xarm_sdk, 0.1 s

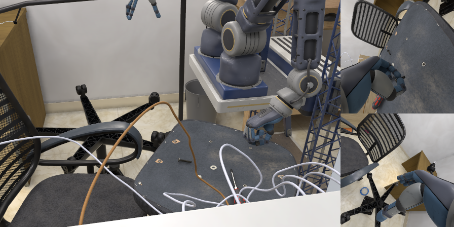R 521 7 952, 0 0 -100, 100 0 0, 81, tips 13 -10 103, 18 89 104, 3 90 105, -11 90 102. L 268 478 705, 6 24 -97, -98 21 -1, 0, tips 15 -29 90, 16 -43 91, 6 -37 56, -9 -35 50. Camera 651 1224 1289, -16 -84 -51, -98 18 1
right.set_servo_cartesian([520.8, 7.4, 951.5, -179.9, 0.0, 90.0])
right.set_gripper_position(850)
right.move_thumb(12.5, -10.3, 103.3)
right.move_index(17.8, 89.0, 104.3)
right.move_middle(3.3, 89.6, 105.3)
right.move_ring(-10.6, 89.9, 102.2)
left.set_servo_cartesian([267.8, 477.6, 704.5, -179.6, 14.3, -101.8])
left.set_gripper_position(0)
left.move_thumb(14.9, -29.5, 90.5)
left.move_index(15.9, -43.4, 91.4)
left.move_middle(5.8, -36.7, 56.2)
left.move_ring(-8.9, -34.7, 50.2)

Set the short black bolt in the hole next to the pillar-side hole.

right.set_servo_cartesian([520.7, 7.5, 951.5, -180.0, 0.0, 90.0])
left.set_servo_cartesian([263.4, 478.8, 708.5, -179.3, 24.1, -113.1])
left.move_thumb(15.0, -31.6, 89.8)
left.move_index(16.9, -40.9, 89.5)
left.move_middle(5.8, -36.7, 56.4)
left.move_ring(-8.9, -34.6, 50.3)
